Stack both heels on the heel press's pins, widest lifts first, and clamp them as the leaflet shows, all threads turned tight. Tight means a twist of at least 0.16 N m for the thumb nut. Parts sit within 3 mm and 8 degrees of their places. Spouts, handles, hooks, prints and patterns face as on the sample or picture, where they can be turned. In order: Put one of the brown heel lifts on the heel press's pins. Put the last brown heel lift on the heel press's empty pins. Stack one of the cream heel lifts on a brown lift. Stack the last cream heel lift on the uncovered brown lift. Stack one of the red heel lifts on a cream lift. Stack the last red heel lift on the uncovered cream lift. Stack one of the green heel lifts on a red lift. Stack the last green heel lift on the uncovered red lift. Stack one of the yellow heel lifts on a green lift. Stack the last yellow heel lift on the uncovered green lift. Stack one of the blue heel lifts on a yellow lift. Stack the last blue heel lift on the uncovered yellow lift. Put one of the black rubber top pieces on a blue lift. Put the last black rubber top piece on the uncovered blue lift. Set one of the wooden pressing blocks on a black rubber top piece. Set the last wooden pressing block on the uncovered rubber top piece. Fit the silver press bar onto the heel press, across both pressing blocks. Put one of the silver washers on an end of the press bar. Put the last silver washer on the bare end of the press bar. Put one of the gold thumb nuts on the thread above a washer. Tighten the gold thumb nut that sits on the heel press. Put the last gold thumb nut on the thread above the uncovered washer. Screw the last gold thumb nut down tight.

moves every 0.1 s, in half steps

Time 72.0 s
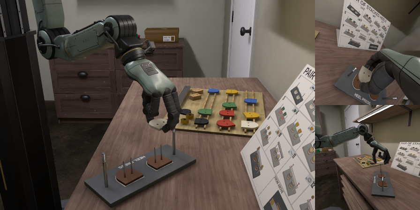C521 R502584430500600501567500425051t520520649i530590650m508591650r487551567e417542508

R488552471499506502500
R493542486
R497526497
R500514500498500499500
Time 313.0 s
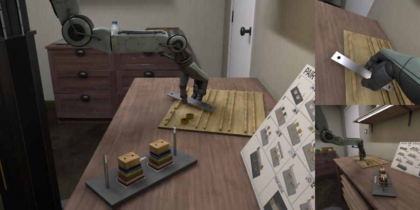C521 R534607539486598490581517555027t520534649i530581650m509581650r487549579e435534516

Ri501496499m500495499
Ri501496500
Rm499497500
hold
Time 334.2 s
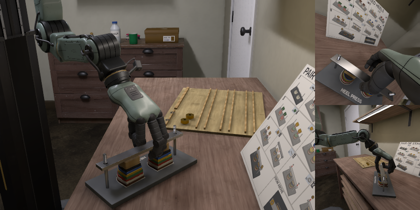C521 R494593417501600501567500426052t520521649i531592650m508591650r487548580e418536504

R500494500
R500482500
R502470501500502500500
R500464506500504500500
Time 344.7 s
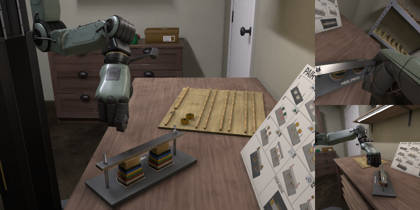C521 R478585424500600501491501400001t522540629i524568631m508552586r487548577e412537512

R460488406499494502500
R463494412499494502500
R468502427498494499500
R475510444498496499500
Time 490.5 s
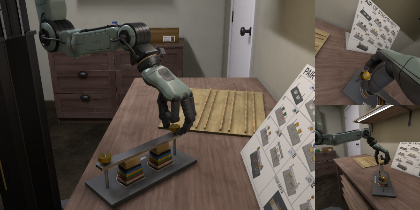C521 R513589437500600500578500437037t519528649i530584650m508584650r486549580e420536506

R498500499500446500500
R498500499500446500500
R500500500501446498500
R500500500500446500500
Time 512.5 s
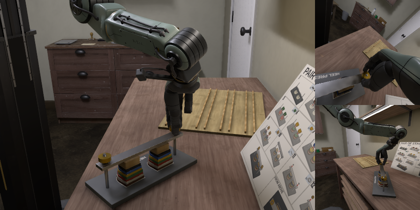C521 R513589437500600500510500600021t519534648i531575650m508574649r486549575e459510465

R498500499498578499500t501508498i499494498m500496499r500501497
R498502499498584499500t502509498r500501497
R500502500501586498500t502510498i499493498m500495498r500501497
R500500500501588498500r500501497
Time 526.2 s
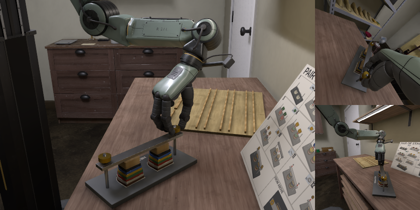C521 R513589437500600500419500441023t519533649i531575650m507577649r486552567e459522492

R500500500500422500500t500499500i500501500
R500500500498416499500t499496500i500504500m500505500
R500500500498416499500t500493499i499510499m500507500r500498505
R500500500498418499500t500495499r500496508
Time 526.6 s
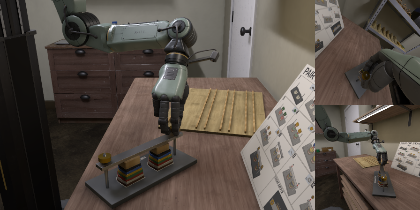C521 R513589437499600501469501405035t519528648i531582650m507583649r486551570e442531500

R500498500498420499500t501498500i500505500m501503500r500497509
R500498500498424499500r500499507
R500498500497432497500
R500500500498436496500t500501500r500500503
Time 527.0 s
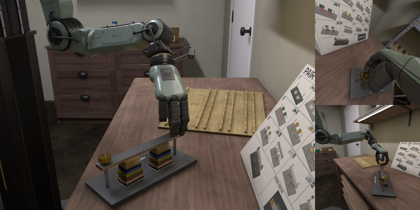C521 R513589437499600500524500403038t519527649i531584650m508584649r486549578e427535505

R500500500500440497500
R501498498498452499500
R501498498498466499500
R500498500500482497500
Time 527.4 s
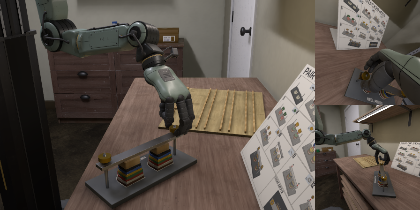C521 R513589437500600500554500416037t519528649i531584650m508584649r486548580e421536506

hold
R500500500500500500500
hold
Rt500502500i500498500m500498500
Rt500505500i500495500m500496500
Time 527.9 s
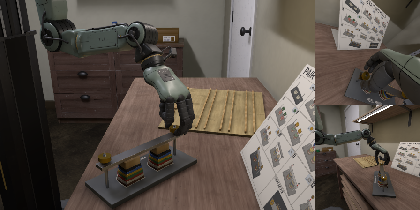C521 R513589437500600500555500416037t519528649i531584650m508584649r486548580e421536507

hold
Rt500504500i500495500m500496500
Rt500504500i500495500m500496500
Rt500504500i500495500m500496500
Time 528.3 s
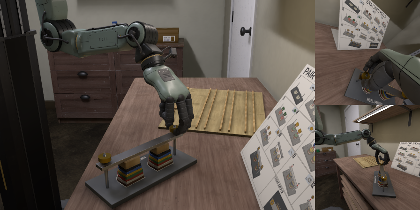C521 R513589437500600500554500416026t519533649i531578650m508579649r486548580e421536507

Rt500499500i500495500m500496500
Ri500495500m500496500
Rt500503499i499499500m500499500
Rt501515497i499495498m499496498r500500498
Rt502525493i498491496m499491496r500500496
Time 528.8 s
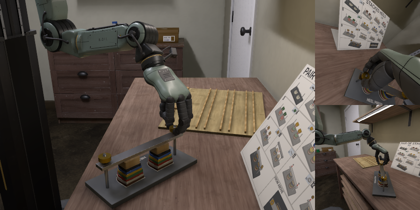C521 R513589437500600500554500416022t519534649i531574650m508576650r486548579e421536507

Rt503529491i498487495m499488495
R500498500500506500500t503527491r500500496
R501498498500528500500i498486496m500488495r500500497
R501500498500546500500r500500497
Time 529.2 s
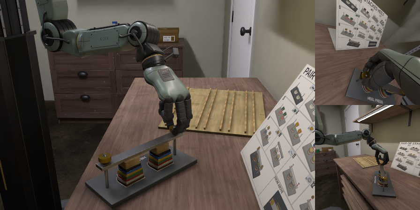C521 R513589437500600500550500414018t519536648i531574649m508575649r486548575e422536507

R501500498500556500500r500501497
R498500499500560500500t506527491r500501497
R498500499500558500500
R497500497500558503500t512526491m499487494r500501497
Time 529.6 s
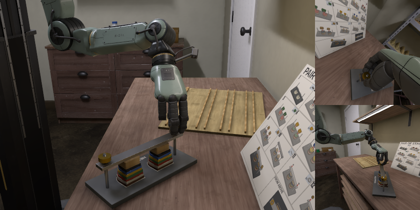C521 R514589437501600500505500400017t512537648i532571649m508576649r486549571e430535504

R496498499500560503500
R496500499502560501500t515527491i496490496r500501498
R496500499502560501500
R496498499502562501500t518526491i496489495m499486494r500501499
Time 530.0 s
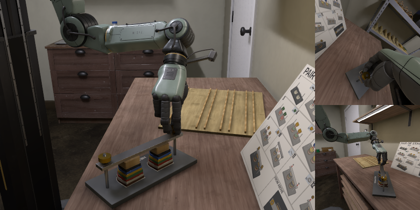C521 R513589437500600500461500408017t510538647i531573650m508575649r486551568e442531500

R501498498502560501500
R504498498502556501500t519526491i497484494m499492497r500501499
R505498497500550500500
R508498494501536498500t520525492i497482494m500496499
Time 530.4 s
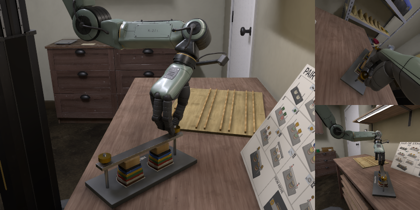C521 R512589438500600499427499432012t510540647i531574650m507568646r486552567e453525495

R509496492501518498500
Rt522525492i496481493m500499500
R507498492
hold
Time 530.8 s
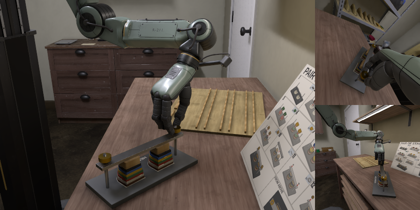C521 R512589438500600500422499438012t511540647i531575650m507567647r486552567e456524494

hold
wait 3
Rt513517495i497486495
Rt504504499i499497499m500499500
Rt500499500i500501500m500501500
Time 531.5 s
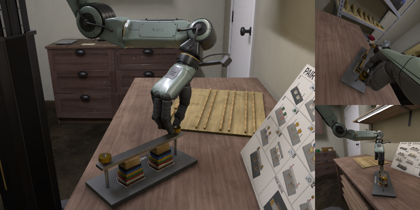C521 R512589437500600500422499438013t510539647i531575650m507567647r486552567e456524494

hold
Rt502500500i500501500m500502500
Rt502500500i500501500m500502500
Rt503497500i500504500m500505500
Rt506492501i500507500m501512502r500498504
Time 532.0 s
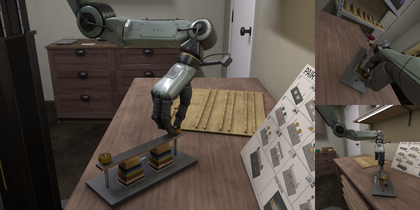C521 R513589437500600500421500438018t510536647i531578650m507569646r486552567e456524494

Rt509488501i500509500m501518503r500497507
Rt508488501i500508500m501518503r500497508
Rt504494501m501509502r500499507
Rm500502500r500500506
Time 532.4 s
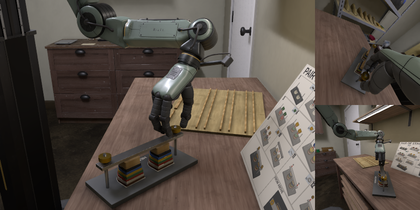C521 R513589436500600500421500438046t519524648i531588650m508589650r486548576e456524494

Rt500501500
Rm500499500
hold
hold
hold
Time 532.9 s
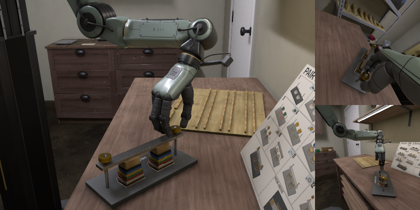C521 R513589437500600500422500438044t519525648i531588650m508588650r486549579e456524494

R500500500500486500500i499498500m500499500
R500500500500468500500t500503500i499495500m500496500
R499500502500456500500i499497500m500498500
R500500500500450500500t501512498i500494498m500494498r500500498
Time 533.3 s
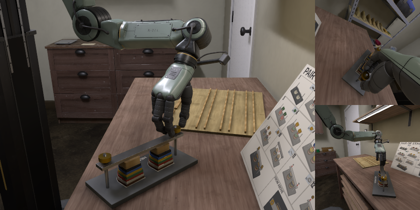C521 R513589437500600500436500423039t519527648i530584650m508585650r486549579e450527497

R500500500500444500500t500501500i500499500m500498500r500500501
R500500500498440499500t500502500i500498500m500498500r500500501
R498500499498440499500t500507499i500495499m500496499r500500498
R497500500498442499500t500499501i500501500m500501500r500499500
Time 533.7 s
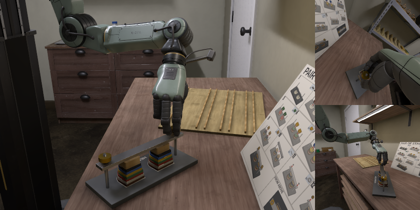C521 R513589437500600500477500403030t520532648i530581650m508582649r486549579e438532502

R499500502498450499500m500501501
R500500500500462500500t499495501i500504501r500500502
R500500500500480500500
Rt500499500
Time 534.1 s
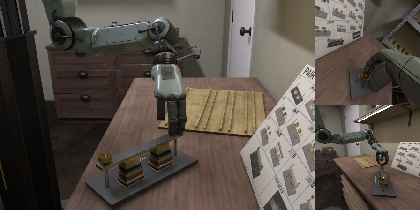C521 R513589437499600500506500400035t519529649i530583650m508583650r486548580e430534504

R500502500
hold
hold
hold
R500502500
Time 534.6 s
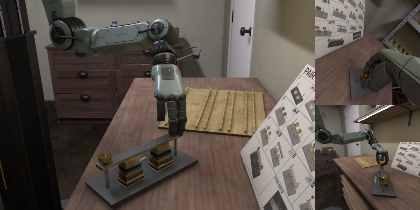C521 R513589437500600500505500400035t519529649i530583650m508583650r486548580e430534504

hold
hold
R499500502
hold
hold
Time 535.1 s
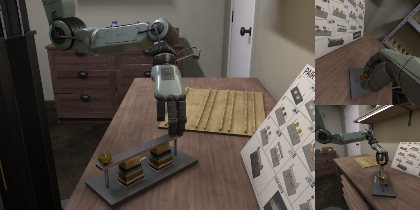C521 R513589437500600500505500400035t519529649i530583650m508583650r486548580e430534504

Rt500504500i500496500m500496500
Rt500506500i500495500m500494500
Ri500495500m500494500
Rt500505500i500495500m500494500
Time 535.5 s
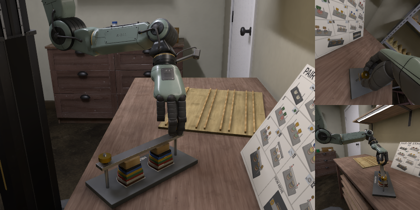C521 R513589437500600500505500400025t519534649i530579650m508578650r486548580e430534504

Rt500504500i500495500m500494500
Rt500501500i500499500m500494500
Rt500506498i500496499m500497498r500500499
Rt502517495i499492497m499493496r500500497
Rt503525492i498487496m499489494r500500496
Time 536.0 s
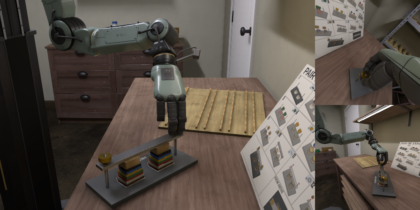C521 R513589437500600500505500400020t519536649i531577650m508574650r486548579e430534504

Rt502519494i498490497m499491496
R500500500501508498500t502519494i498489497r500500496
R500498500501524498500t502520494
R500498500500532500500m500491496r500500497
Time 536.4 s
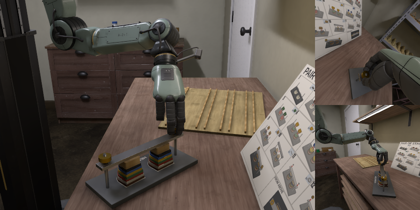C521 R513589437500600500500500400019t519537648i530577650m507573650r486549575e431534504

R500500500499530502500t504523492i498487496m500489495r500501497
R500500500500530500500t506526492i498487496m500487495r500501497
R500498500500534500500t508527491i498487496m499486494r500501497
R498498499502528501500t510527491r500501497
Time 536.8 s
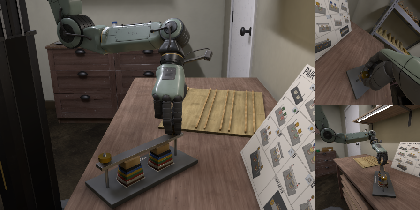C521 R513589437501600499473500404018t514538648i531575650m508574650r486550571e438532502

R500498500
Rt511527490i497487495m500489495r500501498
hold
Rt512526490i497486495r500501499
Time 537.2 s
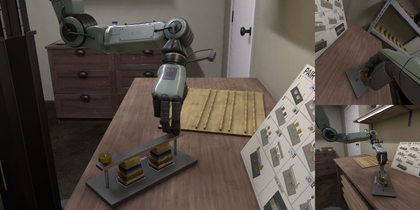C521 R513589437500600500468500405016t514539648i531576650m507572649r486551568e440532501

R501498498500510500500
R500498497500524500500
R501498498500534500500t513526491i497485495
R501498498500538500500
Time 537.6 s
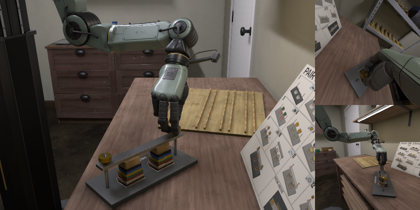C521 R513589437500600500455500411016t513539647i532576650m507571649r486551567e444530500

Rt516526491m500491496
R501498498500492500500
R498498499500490500500t519527491i496485495
R500498497500514500500
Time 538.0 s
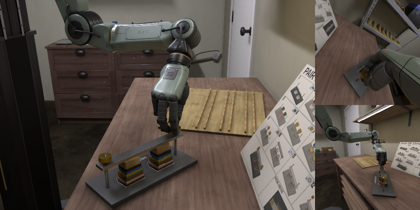C521 R513589437500600499452500412016t513538647i532576650m507571649r486551567e445530499

R501498498502524501500
R501498498t519528490
hold
Rt519527490i497483494m500494498
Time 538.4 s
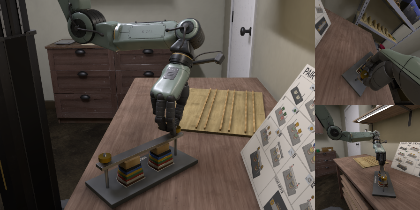C521 R512589437499600500444500417014t515539648i531576650m507568647r486551567e447528498

hold
R508498494498510499500i497482494m500498499
R508498494500526497500
R509498492500530497500
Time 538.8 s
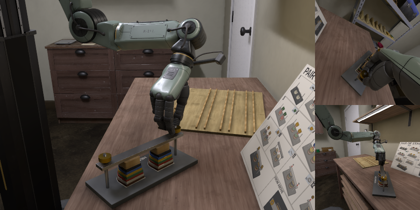C521 R512589438500600500437500423013t516539648i530577650m507566647r486551567e450527497

R508498491500526500500m501500500
hold
R505498491500500500500
R504498493498502499500
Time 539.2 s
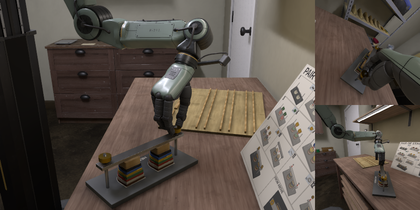C521 R513589438499600500429500429015t520538648i530577650m508566647r486551567e453526496

R504500493498518499500
R504500493500524500500
R504498493500514500500
hold
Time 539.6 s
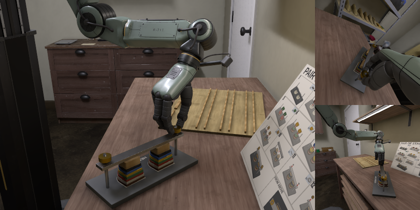C521 R513589438499600500422499437015t520538648i530577650m508568647r486551567e456524494

hold
Rt507514496i499490497m500499500
Rt499500500i499500500m500499500
Rt500499500i500501500m500501500
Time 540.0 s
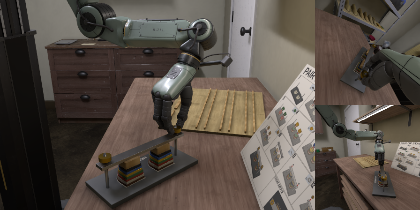C521 R513589438499600500422499438016t519537648i531577650m508567648r486551567e456524494

hold
R502500494t502500500i500501500m500502500
Ri500502500m500503501
Rt502497500i500505500m501508501r500500501
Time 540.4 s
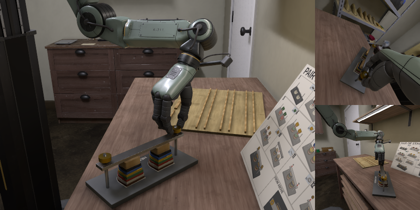C521 R513589437500600500421499438021t519534649i530580650m508568647r486551567e456524494

Rt502493500i500507500m501516502r500498506
Rt502489500i500509500m501522502r500499506
Rt501487499i500510499m500518501r500499506
Rt500489500i500511500m500512501r500499506
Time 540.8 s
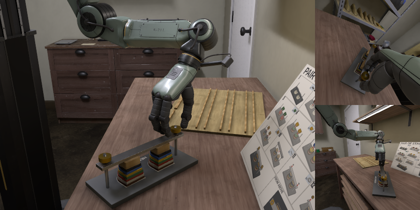C521 R513589436500600500421500438050t520522648i530591650m509592649r486550574e456523494

R500500503t499490500i500511500m500508500r500499505
Rt499491500i500511500m500508500r500499504
Rt499490500i500511500m500510500
R498500499t500492500m500508500
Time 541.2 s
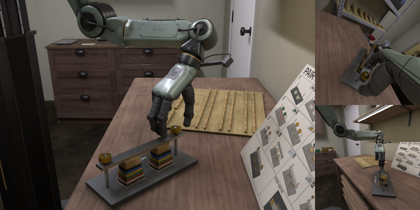C521 R513589437500600500422500438074t519510649i530605650m509602650r486549579e456523494

Ri500503500r500500501
hold
hold
R500492500
R500482500
